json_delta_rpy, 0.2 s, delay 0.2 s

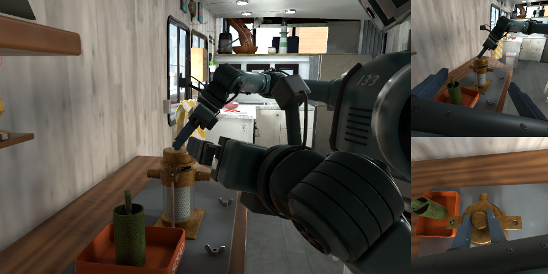R 527 -76 1140, 59 17 -79, 30 -95 2, 27. L 324 258 1208, 52 -85 -7, -83 -49 -26, 110. Base. Camera 258 666 1316, 25 -95 -20, -97 -25 0

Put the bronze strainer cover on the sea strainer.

{"right": {"position": {"x": -0.5, "y": -1.0, "z": -5.6}, "rotation": {"roll": 0.1, "pitch": -0.2, "yaw": -0.1}, "grip": 0.00}}
